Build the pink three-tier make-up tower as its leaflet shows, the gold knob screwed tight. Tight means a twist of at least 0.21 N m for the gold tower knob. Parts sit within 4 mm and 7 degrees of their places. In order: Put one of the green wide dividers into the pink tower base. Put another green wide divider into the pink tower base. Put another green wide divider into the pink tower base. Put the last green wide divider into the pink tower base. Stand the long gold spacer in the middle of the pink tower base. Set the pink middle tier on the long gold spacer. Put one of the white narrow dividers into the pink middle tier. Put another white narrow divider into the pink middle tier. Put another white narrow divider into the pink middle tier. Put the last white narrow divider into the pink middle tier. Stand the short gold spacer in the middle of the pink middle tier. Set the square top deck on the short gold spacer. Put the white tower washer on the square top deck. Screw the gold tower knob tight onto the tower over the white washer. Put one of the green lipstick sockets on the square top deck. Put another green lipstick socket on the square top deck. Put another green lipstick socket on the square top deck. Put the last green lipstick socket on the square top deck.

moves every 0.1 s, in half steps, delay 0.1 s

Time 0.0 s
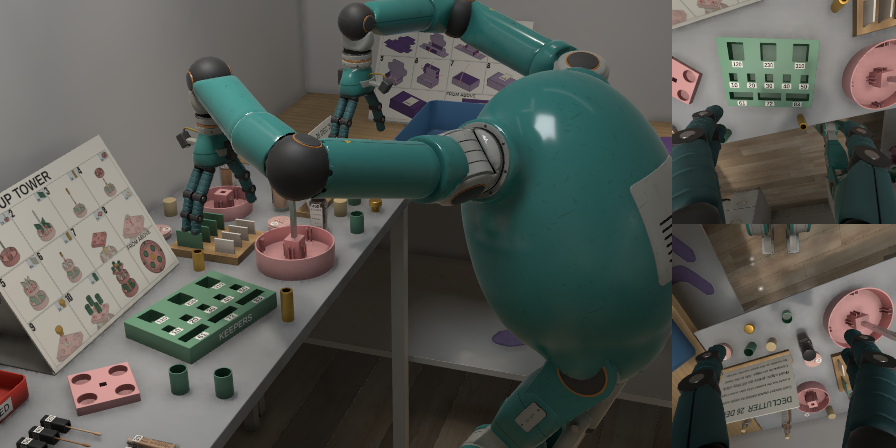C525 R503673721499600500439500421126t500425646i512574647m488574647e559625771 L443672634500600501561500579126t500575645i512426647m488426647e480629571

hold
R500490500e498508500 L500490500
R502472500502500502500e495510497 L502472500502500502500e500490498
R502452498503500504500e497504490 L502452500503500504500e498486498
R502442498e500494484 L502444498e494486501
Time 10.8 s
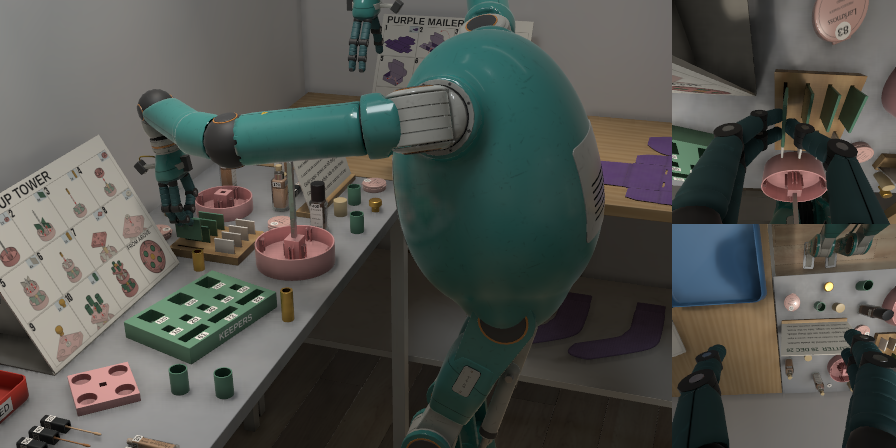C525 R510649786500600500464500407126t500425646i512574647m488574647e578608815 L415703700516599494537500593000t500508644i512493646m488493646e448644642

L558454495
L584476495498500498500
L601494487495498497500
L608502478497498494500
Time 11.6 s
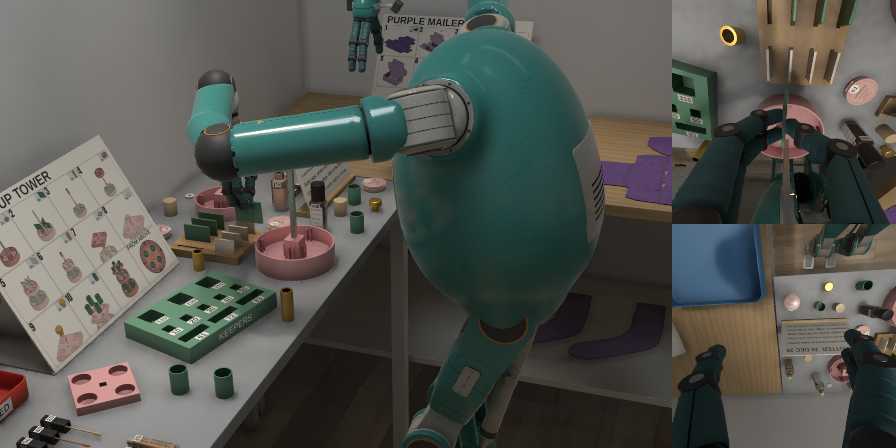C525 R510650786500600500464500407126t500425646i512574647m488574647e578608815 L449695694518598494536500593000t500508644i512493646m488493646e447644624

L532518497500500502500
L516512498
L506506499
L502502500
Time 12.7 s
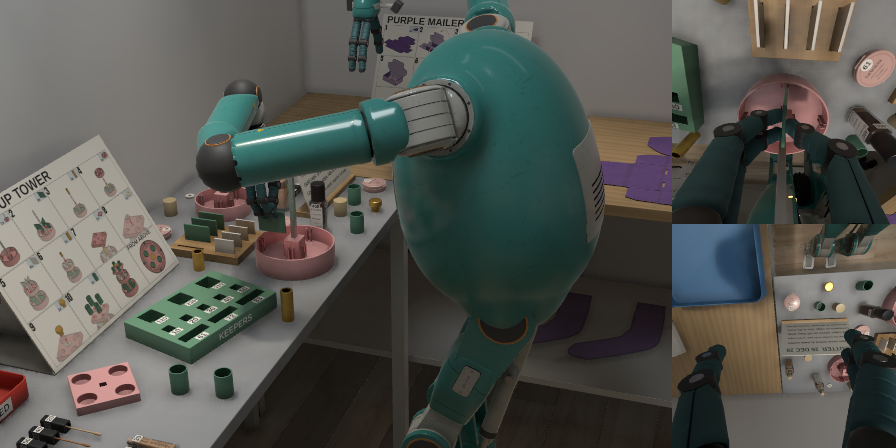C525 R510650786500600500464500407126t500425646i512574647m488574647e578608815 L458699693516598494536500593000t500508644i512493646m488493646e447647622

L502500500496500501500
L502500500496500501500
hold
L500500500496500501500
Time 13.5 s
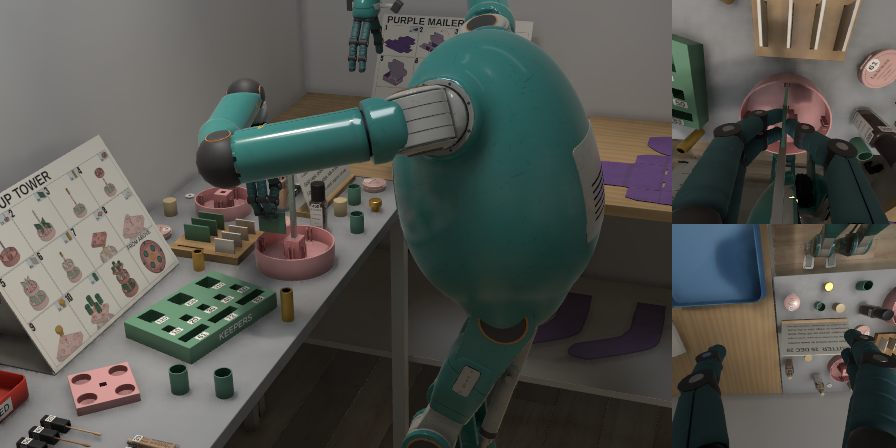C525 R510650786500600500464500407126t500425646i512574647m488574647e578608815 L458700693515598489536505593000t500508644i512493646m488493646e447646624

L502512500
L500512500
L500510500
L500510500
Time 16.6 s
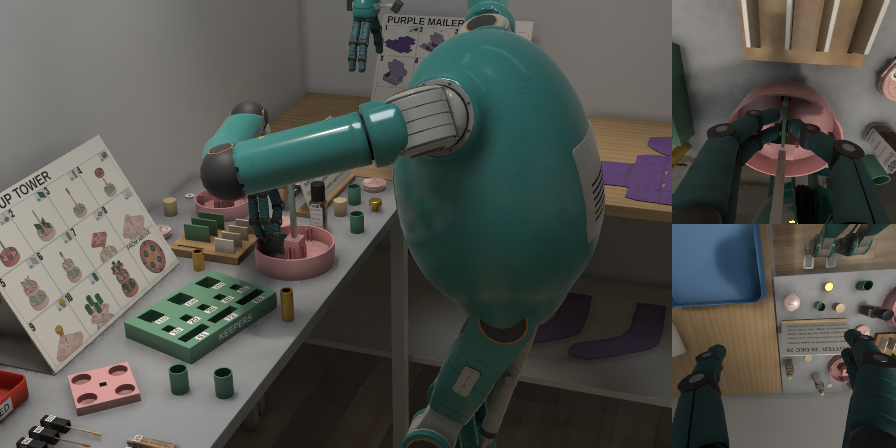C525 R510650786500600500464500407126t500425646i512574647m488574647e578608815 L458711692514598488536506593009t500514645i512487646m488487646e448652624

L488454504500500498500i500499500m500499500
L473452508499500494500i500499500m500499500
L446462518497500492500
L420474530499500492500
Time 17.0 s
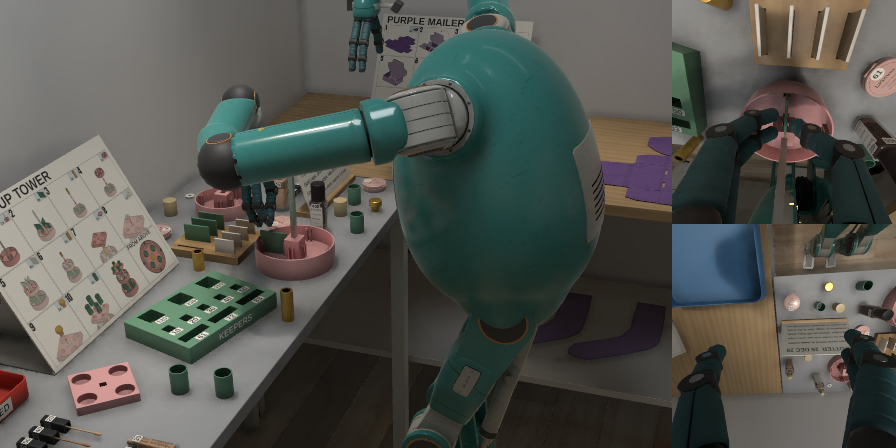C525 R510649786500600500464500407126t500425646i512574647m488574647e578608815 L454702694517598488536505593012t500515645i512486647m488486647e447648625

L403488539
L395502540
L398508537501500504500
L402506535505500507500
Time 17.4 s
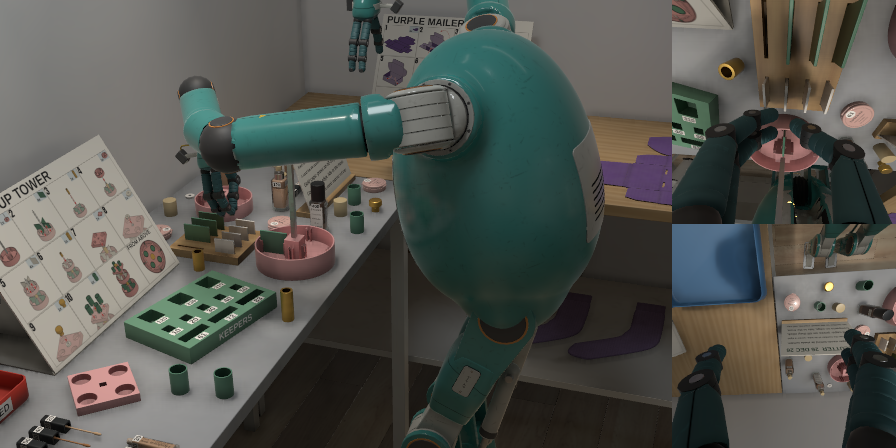C525 R510650786500600500464500407126t500425646i512574647m488574647e578608815 L434700702520597488536504593012t500515645i512486647m488486647e447644636

L419504528507500507500
L440504521509500507500
L464502514
L483502509
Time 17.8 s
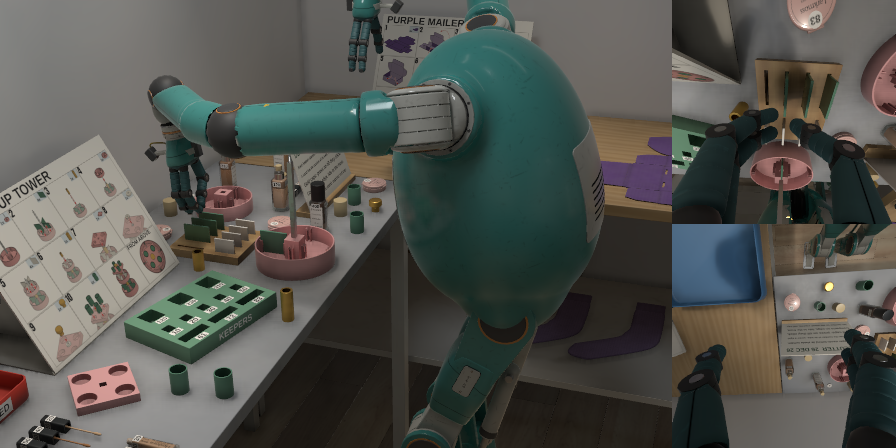C525 R510650786500600500464500407126t500425646i512574647m488574647e578608815 L420700707517598492536501593012t500515645i512486647m488486647e449642648

hold
hold
hold
hold
L498516500502500500500
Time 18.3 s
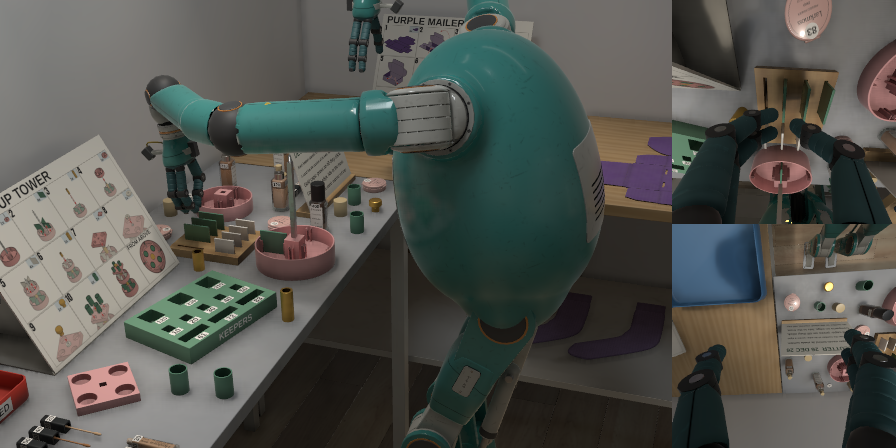C525 R510650786500600500464500407126t500425646i512574647m488574647e578608815 L417701708516598493536500593012t500515645i512486647m488486647e449642650

L498534500
L500544500
L500542500500502500500
L500536500
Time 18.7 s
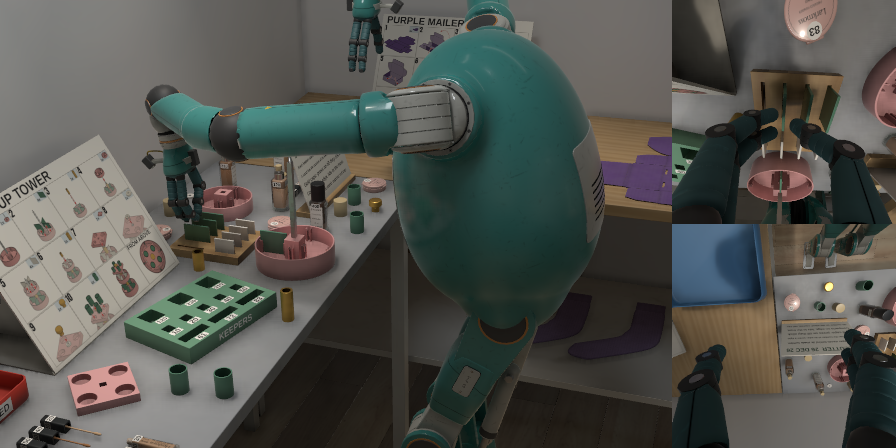C525 R510650786500600500464500407126t500425646i512574647m488574647e578608815 L417706708516598494536500593012t500515645i512486647m488486647e450645650

L500530500
L500518500
hold
hold
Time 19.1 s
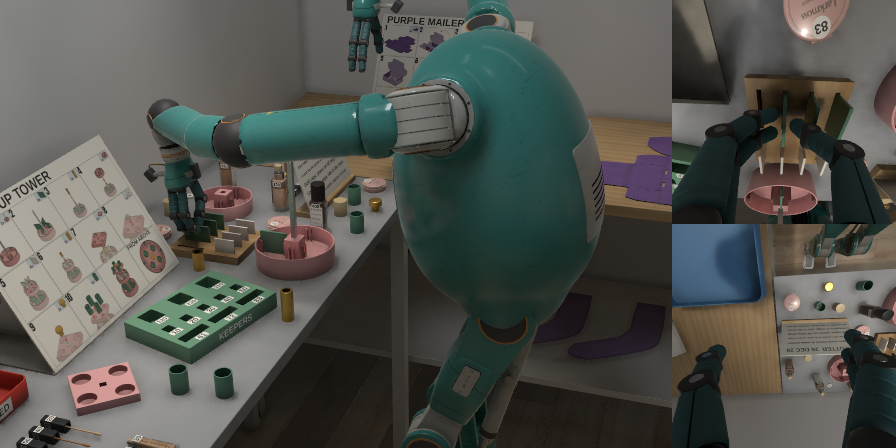C525 R510650786500600500464500407126t500425646i512574647m488574647e578608815 L417713708516598494537500593012t500515645i512486647m488486647e451648651

hold
Lt500496500i500505500m500505500
hold
Lt500496500i500505500m500505500
Lt500496500i500506500m500505500
Lt500496500i500505500m500505500
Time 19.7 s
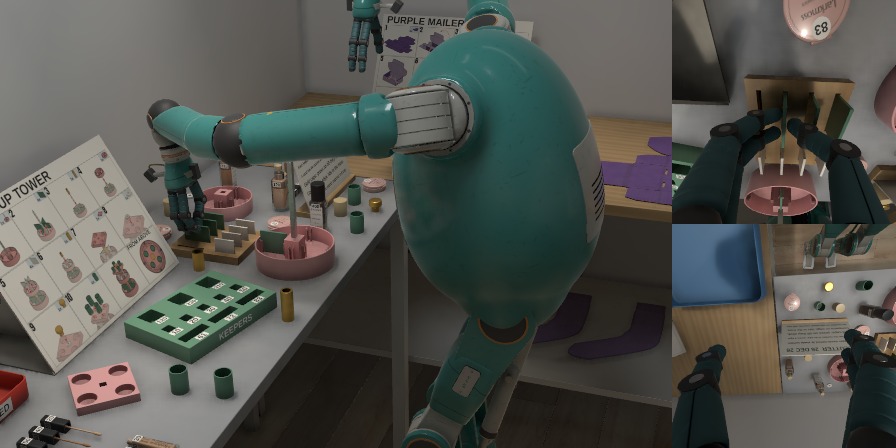C525 R510650786500600500464500407126t500425646i512574647m488574647e578608815 L417713708516598494537500593005t500512645i512489647m488489647e451648651

Lt500500501i500503500m500503500
Lt500491495i500507496m500507496
Lt500482489i500514492m500514492
Lt500475484i500519489m500519489
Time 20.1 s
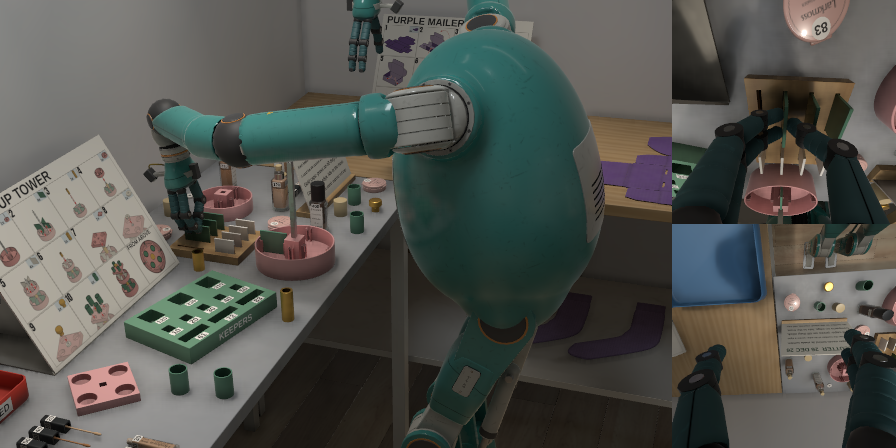C525 R510650786500600500464500407126t500425646i512574647m488574647e578608815 L417713708516599494537500593001t500510646i512492647m488493647e451648651

Lt500477486m500518491
L500488500t500477487
L500466502
L500444500
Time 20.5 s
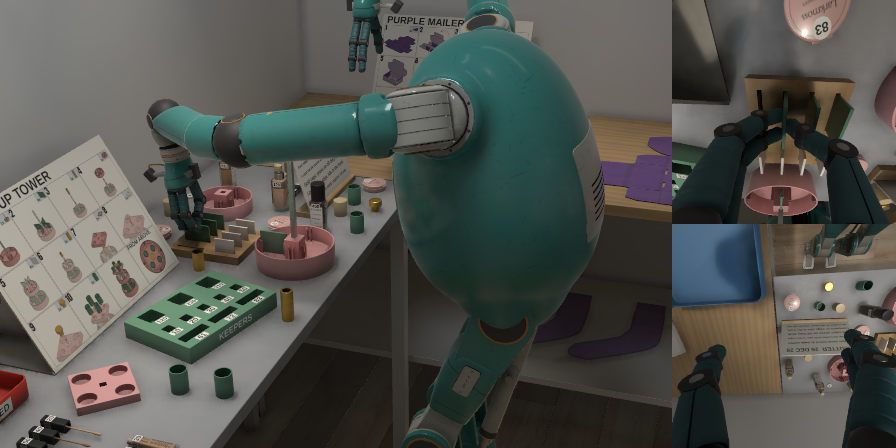C525 R510650786500600500464500407126t500425646i512574647m488574647e578608815 L417712708516598494537500593000t500508644i512493646m488493646e451648651

L502434498500498500500
L503436481500486500500
L509444454500466500500
L515458425502448500500
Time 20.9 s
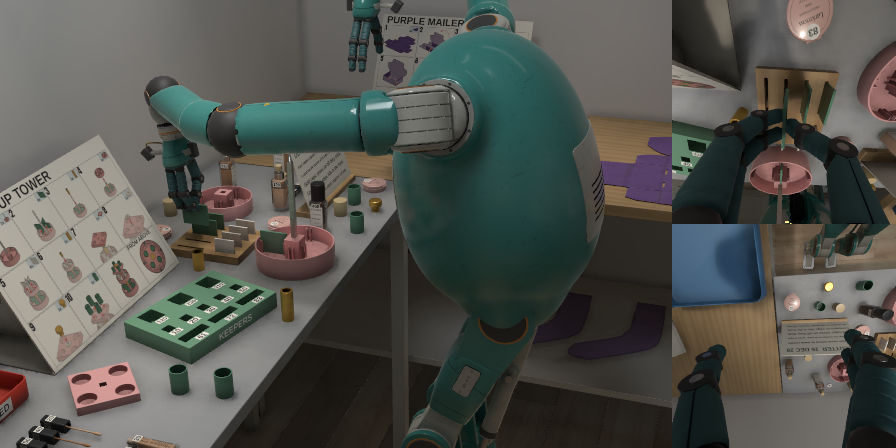C525 R510650786500600500464500407126t500425646i512574647m488574647e578608815 L417699707516599495533500594000t500508644i512493646m488493646e449641647

L518474406502436500500
L526486401500430502500
L536490404497428505500
L554494417496428503500
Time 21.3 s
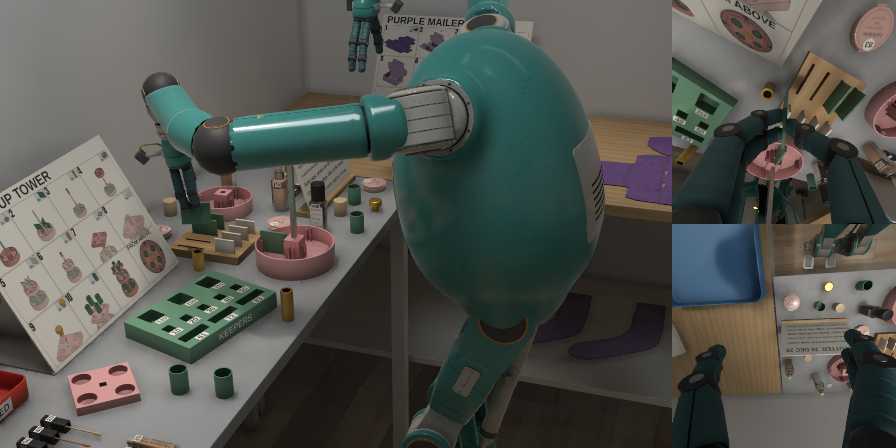C525 R510650786500600500464500407126t500425646i512574647m488574647e578608815 L421693689515599503490499600000t500508644i512493646m488493646e446640621

L577498436496428499500
L599504459495428497500
L610508479499428494500
L615516495501430496500
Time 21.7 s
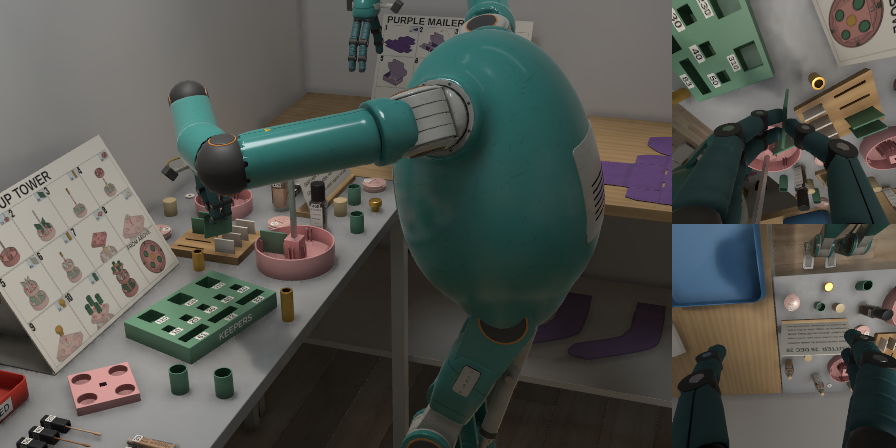C525 R510649786500600500464500407126t500425646i512574647m488574647e578608815 L437692674511599507441501581000t500508644i512493646m488493646e451639599

L614520507504434497500
L597520514506446499500
L569516514504464499500
L540510510502480500500
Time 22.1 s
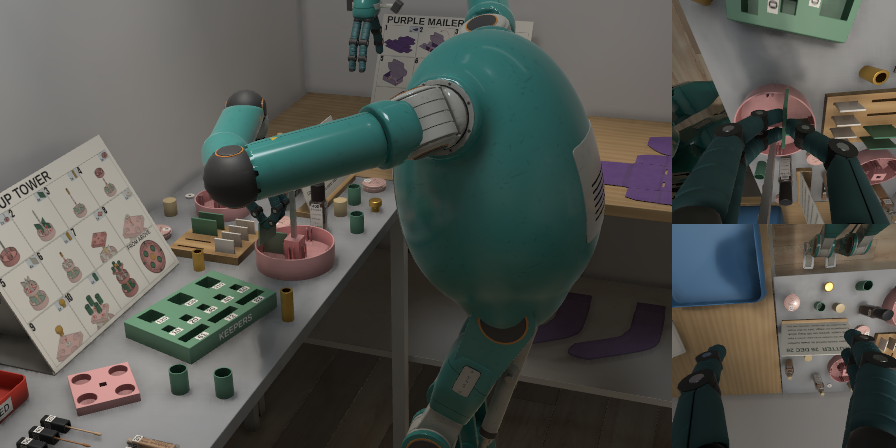C525 R510650786500600500464500407126t500425646i512574647m488574647e578608815 L457696675508599513413500549000t500508644i512493646m488493646e454641592

L519506507
L507502503500496500500
hold
L500500500
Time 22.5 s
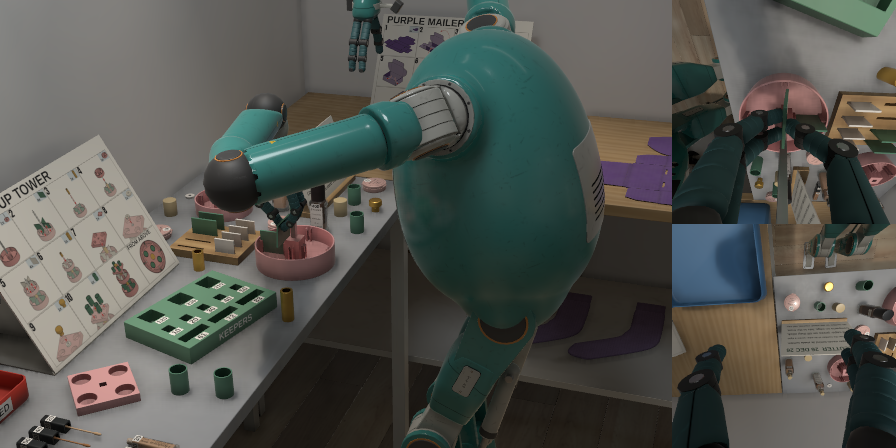C525 R510650786500600500464500407126t500425646i512574647m488574647e578608815 L465698676506599516407500537000t500508644i512493646m488493646e454643593

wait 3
L500500500500500498500
L500502500499500496500
L498504500499502494500
L498506498501502494500
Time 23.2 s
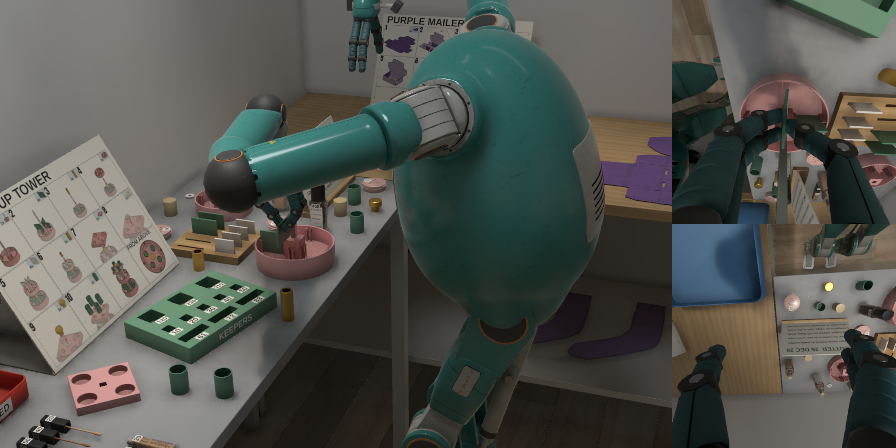C525 R510650786500600500464500407126t500425646i512574647m488574647e578608815 L465698676507599516407501536000t500508644i512493646m488493646e454643593

L498506498501500494500
L500506498499500494500
L500506500
L500510500499500496500
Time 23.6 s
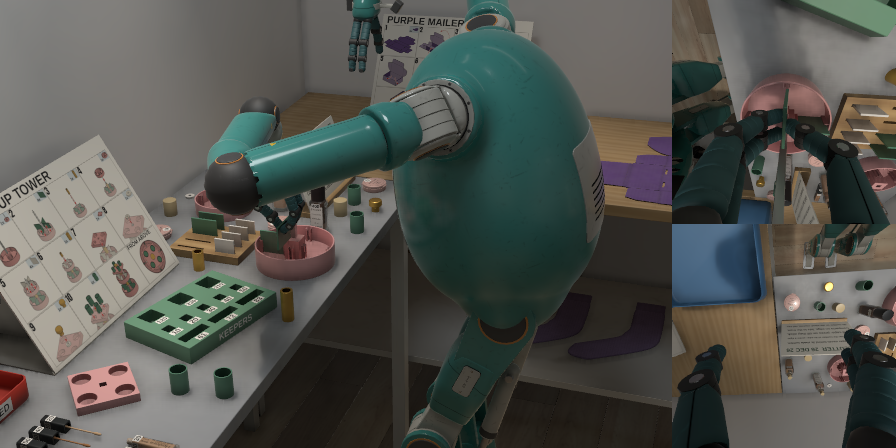C525 R510650786500600500464500407126t500425646i512574647m488574647e578608815 L465699676512598516407505537000t500508644i512493646m488493646e454644592

L500512500
L500512502
L500510502
L500510502
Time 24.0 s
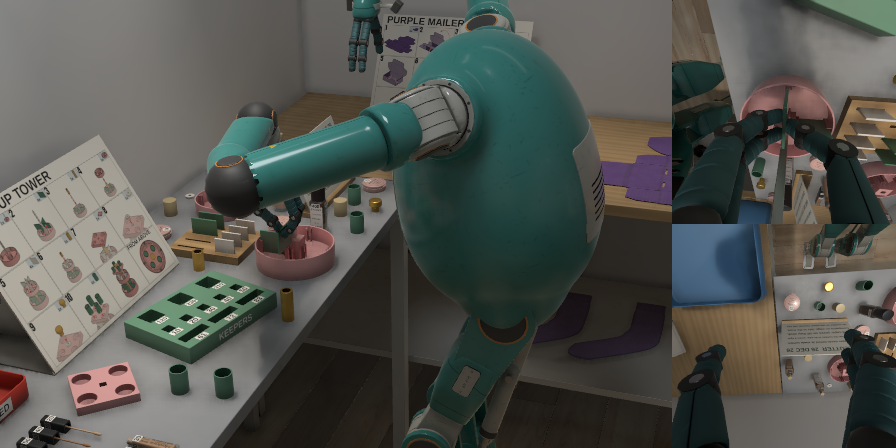C525 R510650786500600500464500407126t500425646i512574647m488574647e578608815 L465701676513598515407507537000t500508644i512493646m488493646e455645593

L500510502
L500510500
L500510500
L502512500
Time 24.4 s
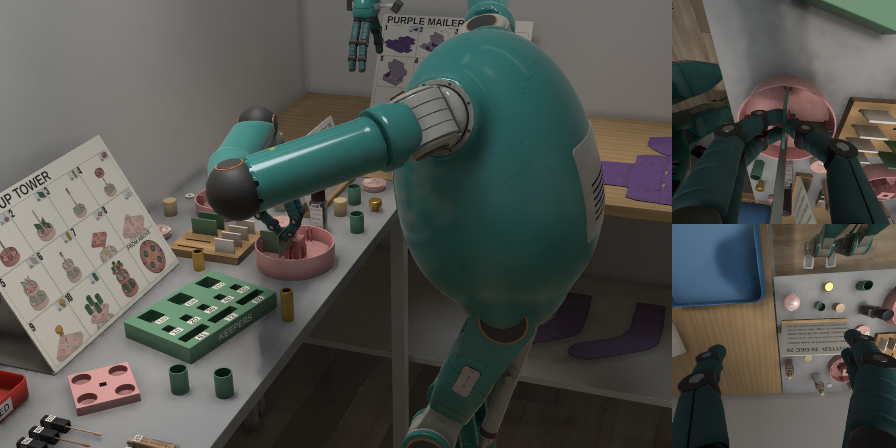C525 R510650786500600500464500407126t500425646i512574647m488574647e578608815 L465703677513598515407507537000t500508644i512493646m488493646e455647593

L502512500
L500510500
L498510500
L500510500
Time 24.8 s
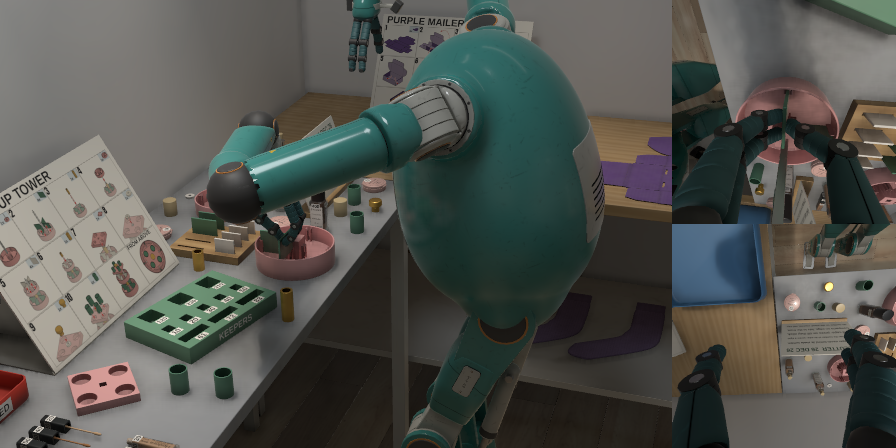C525 R510650786500600500464500407126t500425646i512574647m488574647e578608815 L465706677513598515407507537000t500508644i512493646m488493646e455648593

L500510500
L500510500
L500512500
L500512500
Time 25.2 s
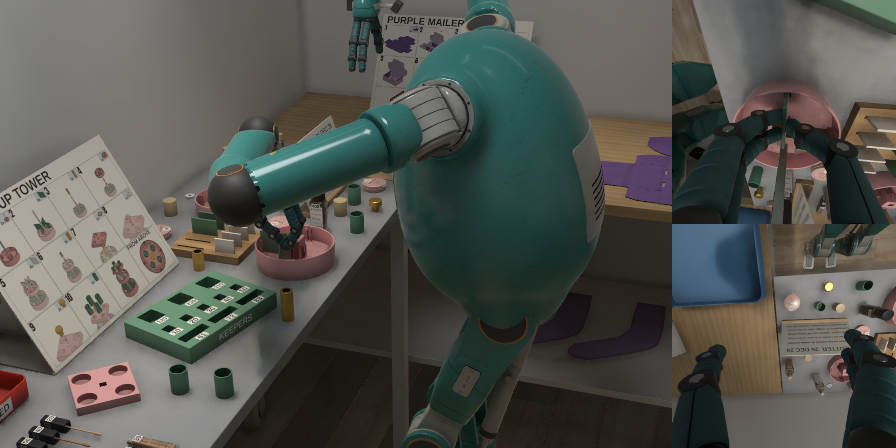C525 R510650786500600500464500407126t500425646i512574647m488574647e578608815 L465708677513598515407507537000t500508644i512493646m488493646e455649593

L500512500
L500510500
L500508500
hold
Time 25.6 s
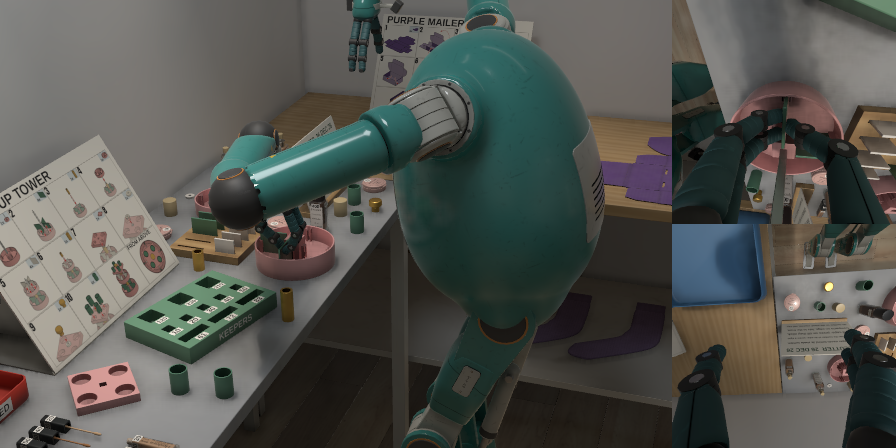C525 R510650786500600500464500407126t500425646i512574647m488574647e578608815 L465711677513598515407507537000t500508644i512493646m488493646e455650593

hold
hold
R482506487t500507500i500493500m500493500 Lt500487494i500511495m500511495
R462514473502500502500t500512500i500488500m500488500 Lt500499500i500501500m500501500
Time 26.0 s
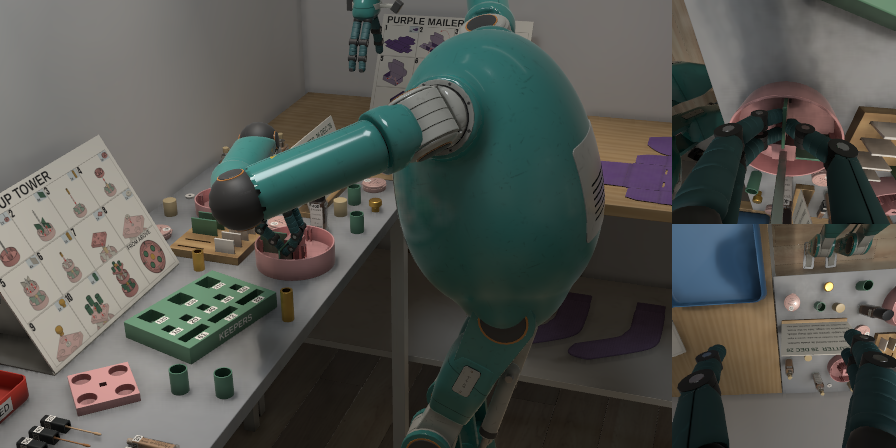C525 R510650786500600500464500407126t500425646i512574647m488574647e578608815 L465711677513598515407507537000t500508644i512493646m488493646e455651593

R437526457503500504500t500511500i500489500m500489500 Lt500501500i500499500m500499500
R423534447505500505500t500509499i500490499m500490499 L500500500t500502500i500497500m500497500
R414542438505500505500t500507500i500489500m500489500 Lt500503499i500497499m500497499
R411544434505500505500t500506500i500489500m500489500 Li500497500m500497500
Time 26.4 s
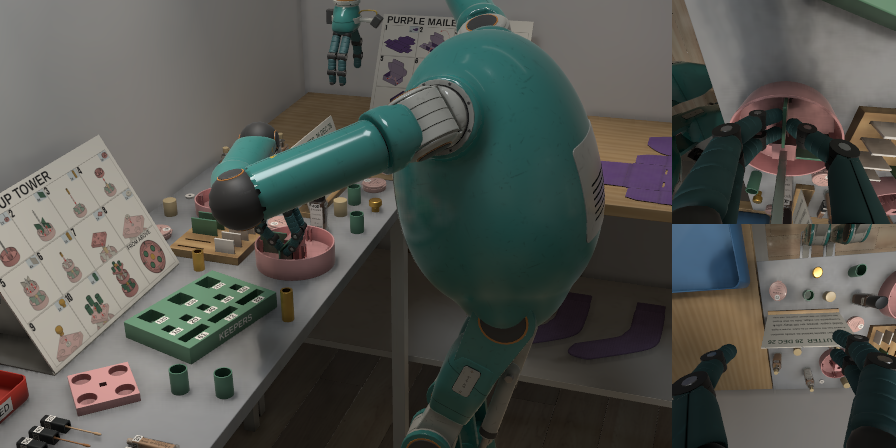C525 R498655778498600502464501407107t500437646i512561647m488561647e562612816 L465711677513598515407507537002t500510645i512491647m488491647e455651593

R411544432503500504500t500506500i500488500m500488500 Lt500503500
R411542430503500504500t500506500i500489500m500489500e391522464 L500496500i500497500m500497500
R413542430t500507500i500489500m500489500 L500476500t500502501i500497500m500497500
R413542430t500508500i500488500m500488500 L497450494
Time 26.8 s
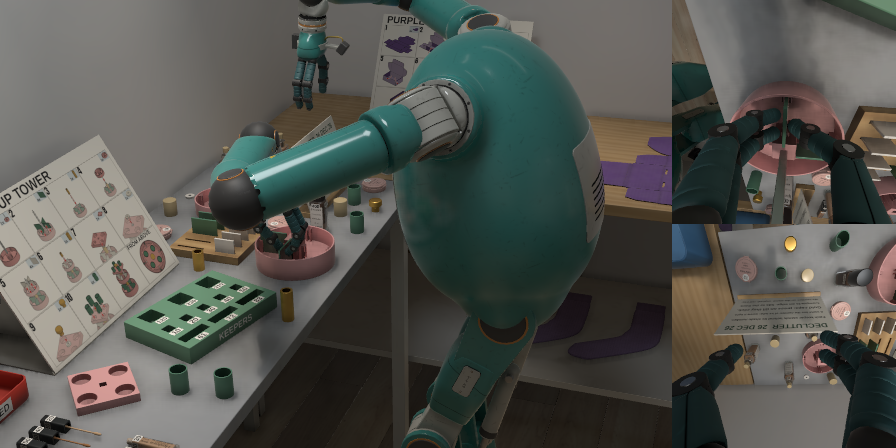C525 R477665762495600505464503407083t500446646i512546647m488546647e537619810 L465710677513598515407507537008t500513644i512488646m488488646e455651593

R413546432t500509500i500488500m500488500 L485424478498500500500t500502501
R413548434501500504500t500509500i500488500m500488500 L471410458494500499500
R413550434t500509500i500488500m500488500 L462410437492500501500
R413552434499500506500t500509500i500488500m500488500 L458414421493500505500
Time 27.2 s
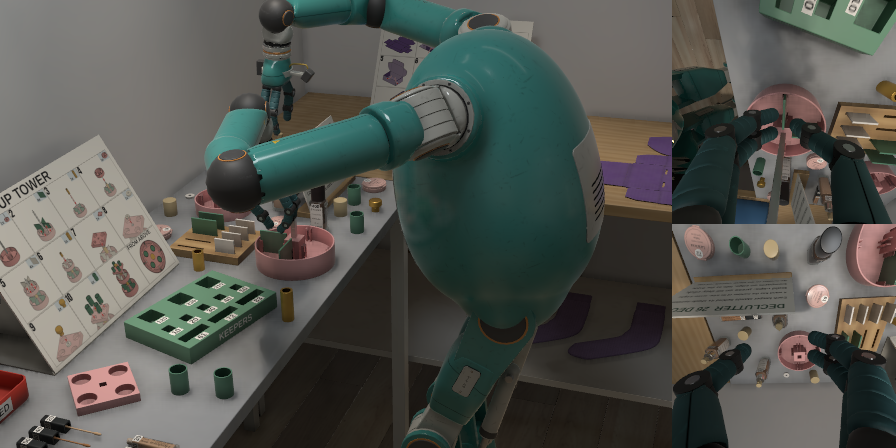C525 R458675747495600506463503407060t500456646i512533647m488533647e516625798 L461694670513598513407507537012t500515645i512486646m488486646e456641589

R415556434499500506500t500511500i500487500m500487500 L461412413493500509500
R417556434501500508500t500512500i500487500m500487500e442524426 L469408416494502511500
R419556433501500508500t500512500i500494500m500494500e448522421 L476404421491502509500
R421556433500500510500t500513500i500494500m500494500 L478402422491500505500
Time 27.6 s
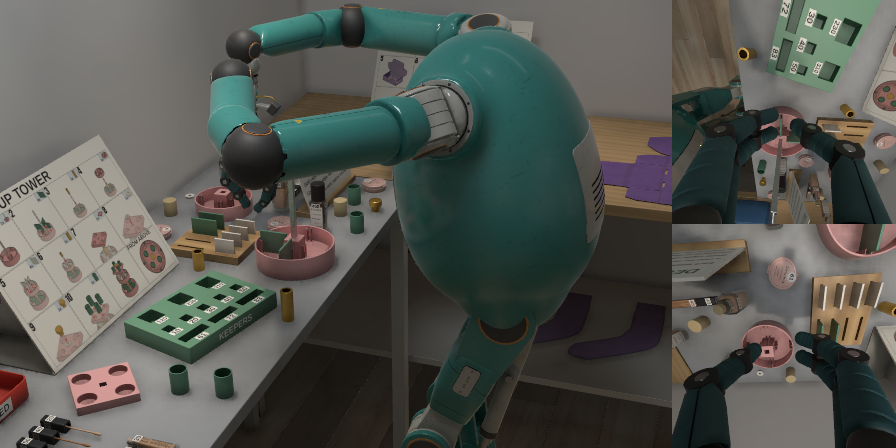C525 R440687732491599506463502407033t500468646i512518647m488518647e502631782 L453675652506599508407503537012t500515645i512486646m488486646e464627576

R427554434500500510500t500513500 L481402426491500505500
R434552439501500508500t500503499i500496499m500496499 L484410432491500505500
R450540451501500506500t500511496i500490497m500490497 L488430445493500505500
R467526467t500503499i500498499m500498499 L494456458494500503500
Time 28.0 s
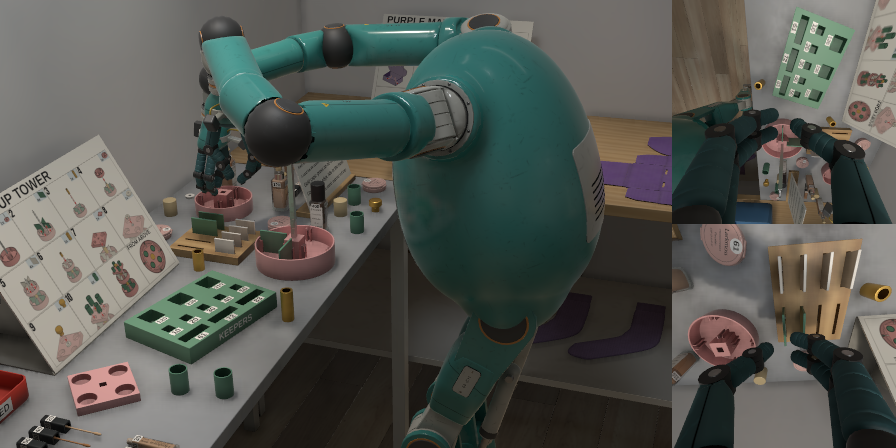C525 R425698719486599507463501407018t500479646i512514647m488514647e493637763 L450654637502600502407501537012t500515645i512486646m488486646e474615569

R480512485499498504500t500511497i500494498m500494498 L497480478496500503500
R491504495t500499502i500505501m500505501 L499494494
R498502500500500502500t500501500i500501500m500501500
Rt500497502i500505501m500505501
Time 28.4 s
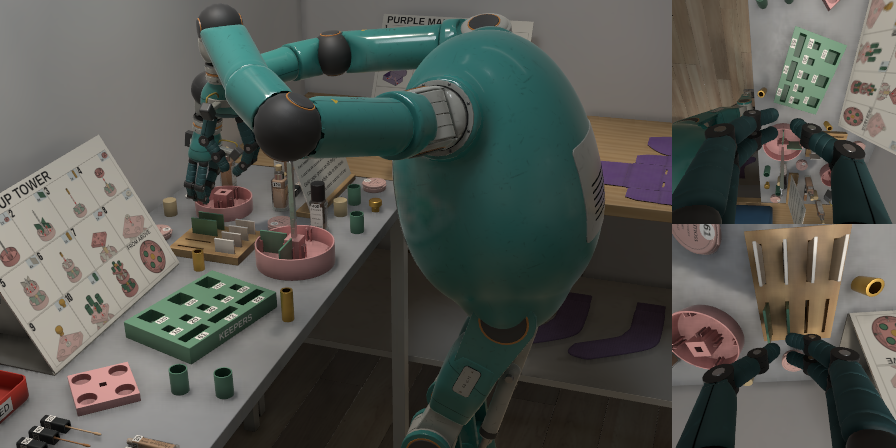C525 R422701715484599506464500407008t500486644i512511645m488511645e491639756 L449650633500600500407500537012t500515645i512486646m488486646e477613566

Ri500503501m500503501
hold
hold
R499516496
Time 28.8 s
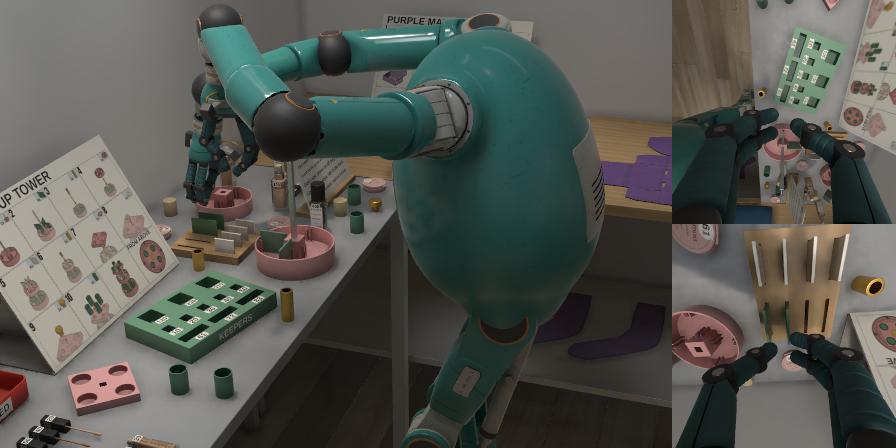C525 R422701715484598507464500407013t500484645i512514646m488514646e491639756 L449651633500600500407500537012t500515645i512486646m488486646e477613567

R499534492500498500500
R500548490
R499546492500498500500
R499540496498498500500
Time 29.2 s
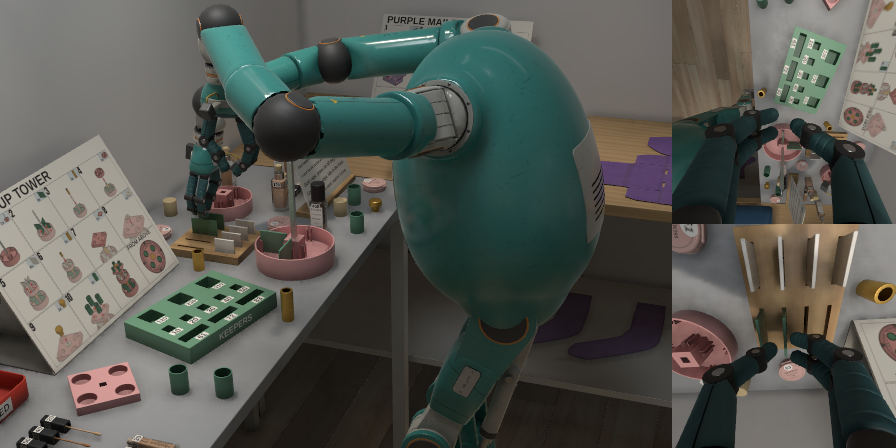C525 R421707714484598507464500407013t500484645i512514646m488514646e491643755 L449651633500600500407500537012t500515645i512486646m488486646e477613567

R500532498
R500518500
hold
hold
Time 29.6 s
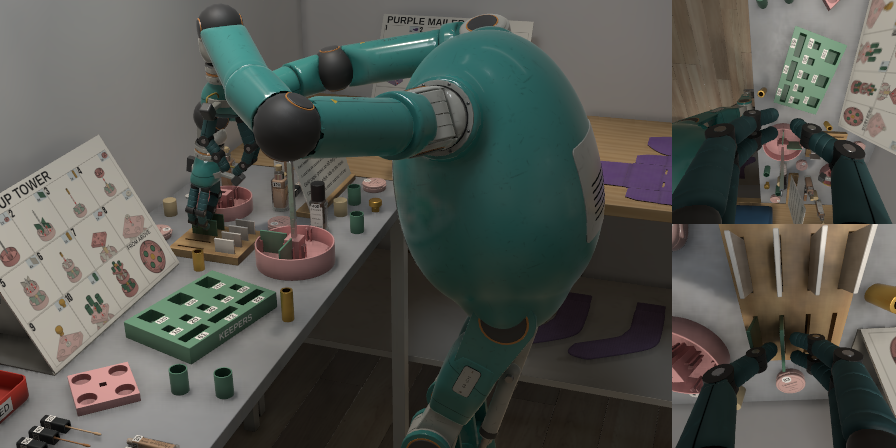C525 R421714713484599506465500406013t500484645i512514646m488514646e492647753 L449651633500600500407500537012t500515645i512486646m488486646e477613567

Rt500504500i500496500m500496500
Rt500505500i500495500m500495500
Rt500505500
Rt500505500i500495500m500495500
Rt500505500i500495500m500495500
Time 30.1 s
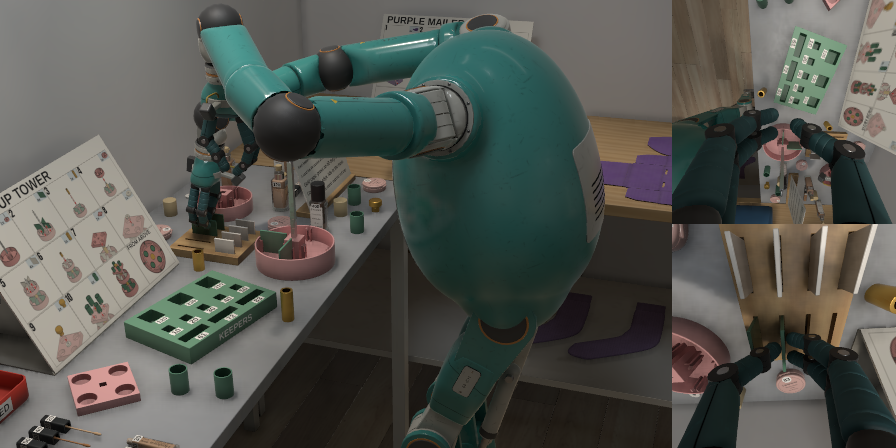C525 R421714713484599506465500406004t500489645i512510647m488510647e492647753 L449651633500600500407500537012t500515645i512486646m488486646e477613567

Rt500505500i500495500m500495500
Rt500504498i500497499m500497499
Rt500514493i500490495m500490495
Rt500523486i500483490m500483490
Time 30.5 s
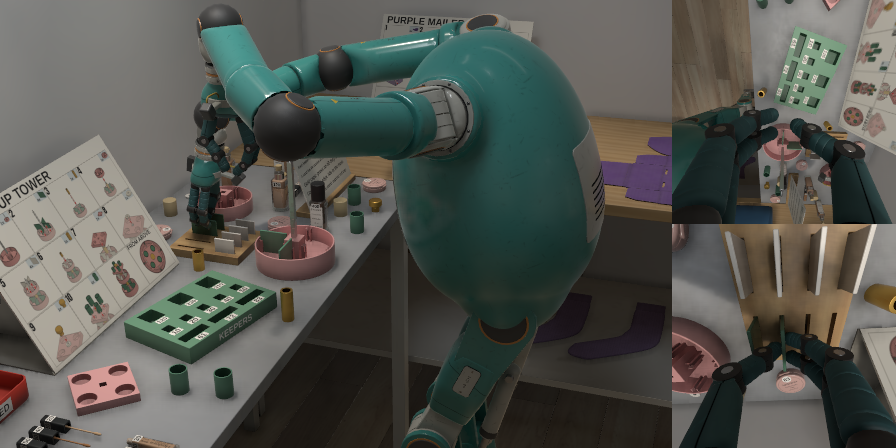C525 R421713713484599505465499406001t500490646i512508647m488508647e492646753 L449651633500600500407500537012t500515645i512486646m488486646e477613567

Rt500525484i500481489m500481489
R500496500t500525485i500480490m500480490
R500476500
R500454500t500524486e497468507
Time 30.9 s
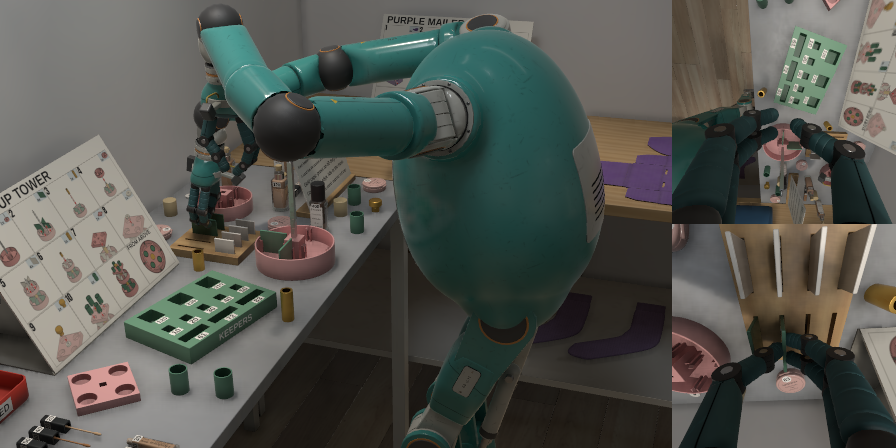C525 R421713713484599506465500406000t500493645i512507646m488507646e492646753 L449651633500600500407500537012t500515645i512486646m488486646e477613567

R504434501
R510420500
R523404503 L500500500
R537390503502500500500
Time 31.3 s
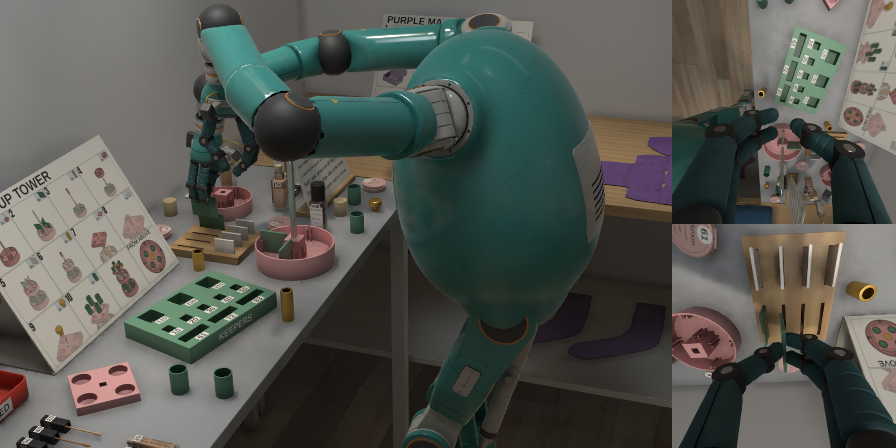C525 R423698713484598506465499406000t500493645i512507646m488507646e491639756 L449651633500600500407500537012t500515645i512486646m488486646e477613567

R551384500502500502500
R560386495502500502500e514434536
R568392492502500502500e517434532
R575398487504500501500
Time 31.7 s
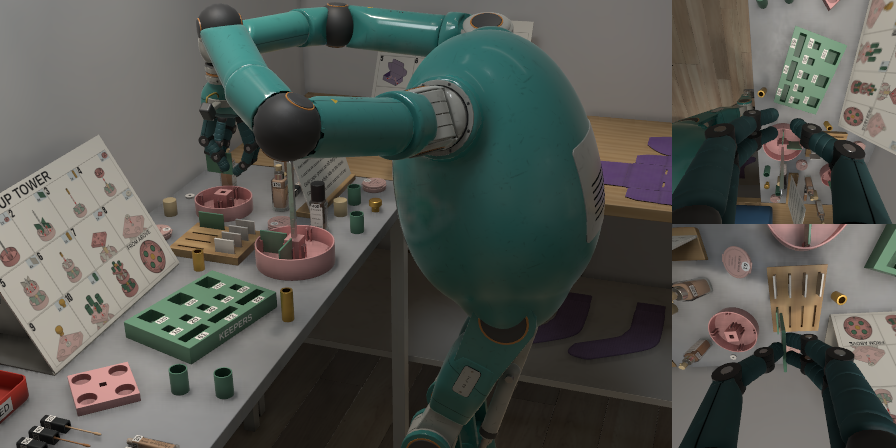C525 R434673713482598507465500406000t500493645i512507646m488507646e494626765 L449650633500600500407500537012t500515645i512486646m488486646e477613567

R586408481506500501500
R597426473506500497500e518432509
R606460462505502491500e514438498
R610494453504504483500e508448485
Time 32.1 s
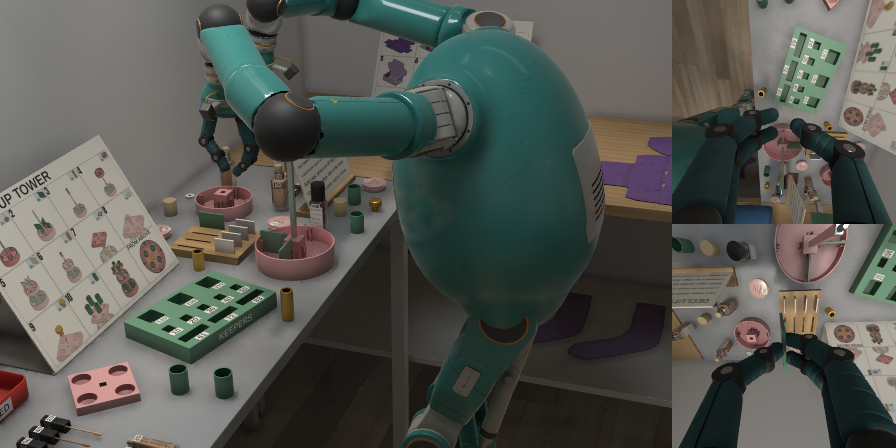C525 R453655709481598511465503406000t500493645i512507646m488507646e497613769 L449651633500600500407500537012t500515645i512486646m488486646e477613567

R609518443498504476500e499474478
R604532440494504473500e490502475
R592548438492502487500e487520478
R572568443492500503500e485526478
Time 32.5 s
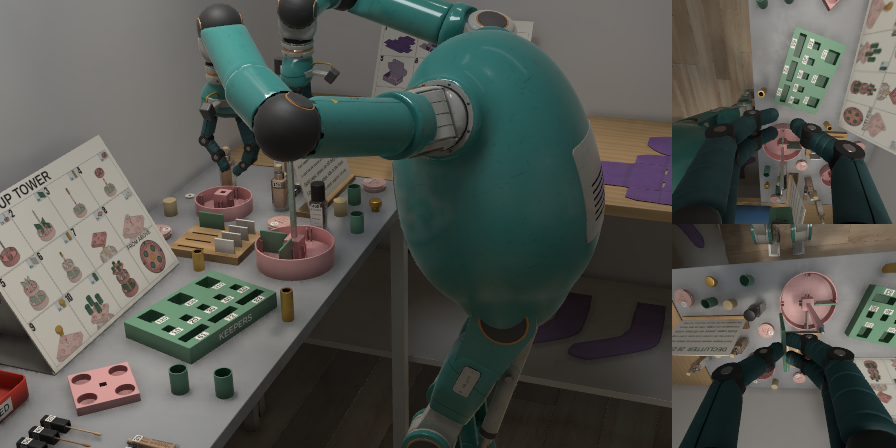C525 R476660697496599509464507407000t500493645i512507646m488507646e498606765 L449650633500600500407500537012t500515645i512486646m488486646e477613567

R545594451494500513500
R516612459496502515500
R497616468498500512500
R486610476499500508500
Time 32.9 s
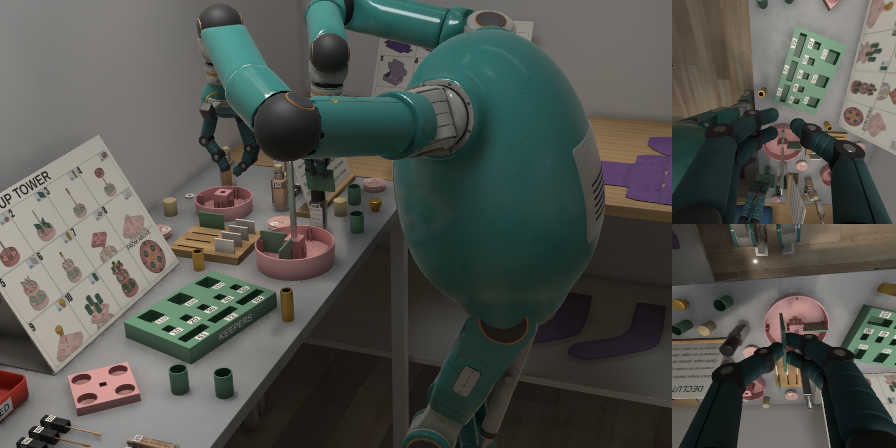C525 R484680687487599506463501407000t500493645i512507646m488507646e494614759 L449650633500600500407500537012t500515645i512486646m488486646e477613567

R485586484
R489558492
R491530497
R496514499
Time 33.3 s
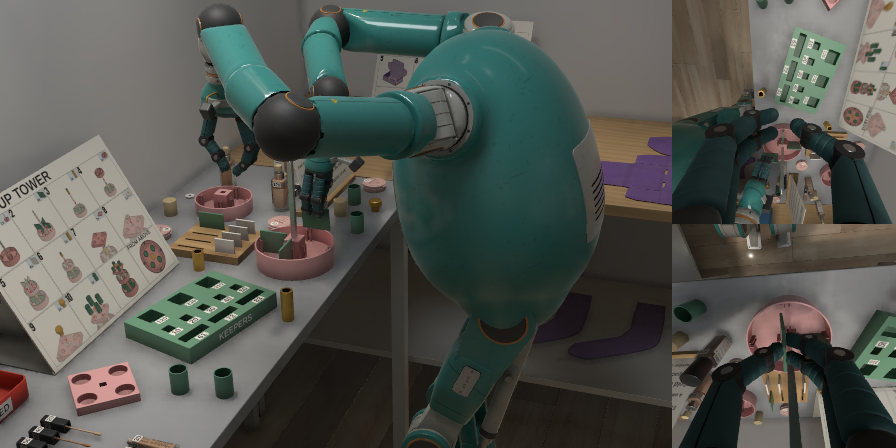C525 R481697684485599506463500407000t500493645i512507646m488507646e491625755 L449650633500600500407500537012t500515645i512486646m488486646e477613567

hold
hold
R500500500
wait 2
R500502500498498502500
R502504498496498503500
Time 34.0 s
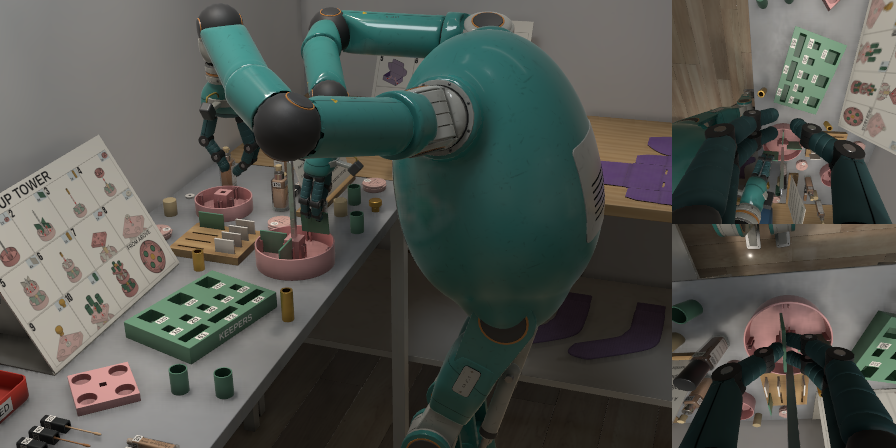C525 R481698684484599506463500407000t500493645i512507646m488507646e491627754 L449650633500600500407500537012t500515645i512486646m488486646e477613567

R502504498496498503500
R501506496496498503500
R501506496494498503500
R504506497494498503500
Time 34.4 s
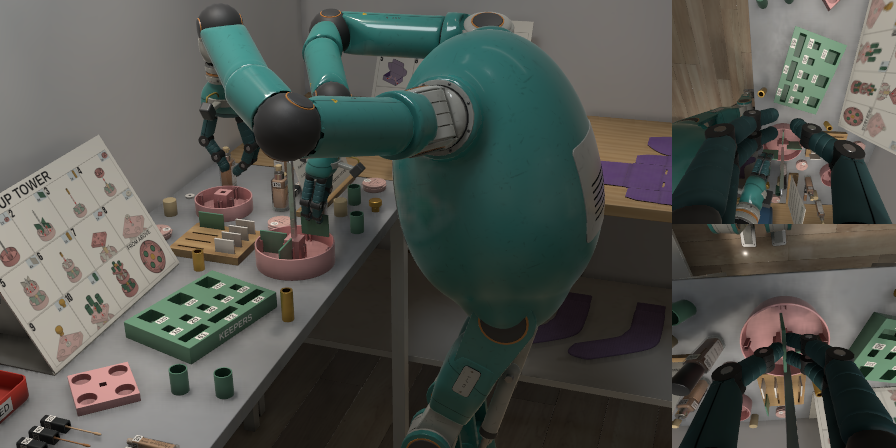C525 R481699683482598503465496407000t500493645i512507646m488507646e491628755 L449650633500600500407500537012t500515645i512486646m488486646e477613567

R502506498496498503500
R500508498496498501500
R500510498496498501500
R500512500
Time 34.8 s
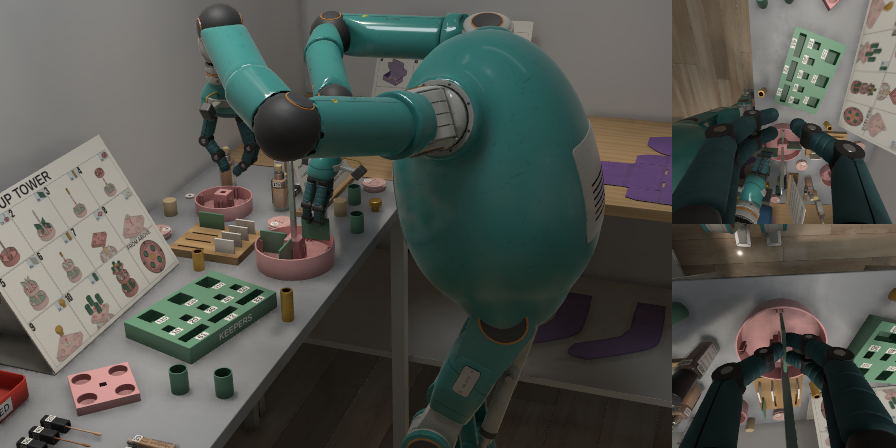C525 R481700682481598499466492406000t500493645i512507646m488507646e491629757 L449650633500600500407500537012t500515645i512486646m488486646e477613567

R498512500
R498510500t500523487i500480489m500480489
R498510500e499498496
R500512500
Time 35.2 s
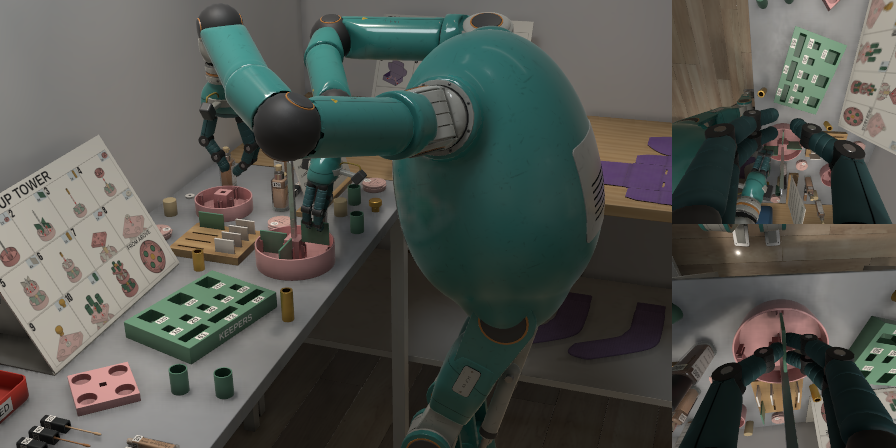C525 R481703682481598498466492406000t500492645i512507646m488507646e491631757 L449650633500600500407500537012t500515645i512486646m488486646e477613567

R500510500
R500510500
R500512500
R500512500
